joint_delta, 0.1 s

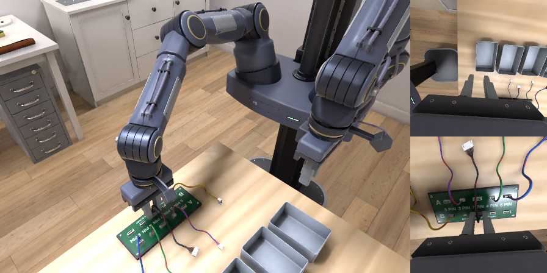R joints -6 80 16 37 -38 71 -60, 666 -69 31, 1 0 -100, 100 -9 1, 17. L joints -31 31 -36 101 -3 52 86, 460 209 178, 0 -1 -100, 100 -9 0, 23. Torso joints 538. Camera 906 283 634, -59 -46 -66, -62 78 0

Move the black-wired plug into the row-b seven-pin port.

R502509499498500498499493 L500500500499500501500500
